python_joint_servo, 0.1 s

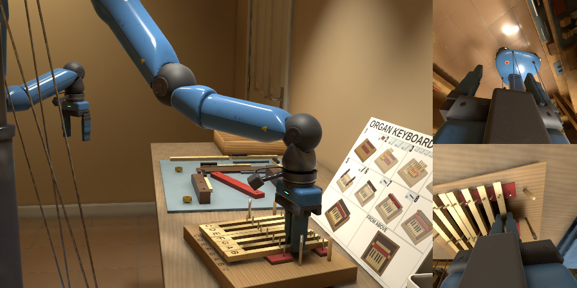R joints 90 36 48 0 -84 -57, 79 -772 908, 0 0 -100, -55 -83 0, 11. L joints 0 -13 123 0 -109 0, 345 216 956, 0 0 -100, 0 -100 0, 94. Torso joints 806. Base. Camera -739 -1146 1300, 80 56 -21, 57 -82 2
right.servo_j([1.571, 0.631, 0.843, -0.002, -1.473, -0.987])
right.gripper.move(0.011)
left.servo_j([0.001, -0.232, 2.142, 0.000, -1.910, -0.001])
left.gripper.move(0.094)
torso.move(0.806)
base.move(0.000, 0.000, 0.000)

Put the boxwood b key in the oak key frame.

right.servo_j([1.571, 0.632, 0.836, -0.003, -1.467, -0.986])
right.gripper.move(0.026)
left.servo_j([-0.001, -0.232, 2.142, 0.000, -1.910, 0.001])
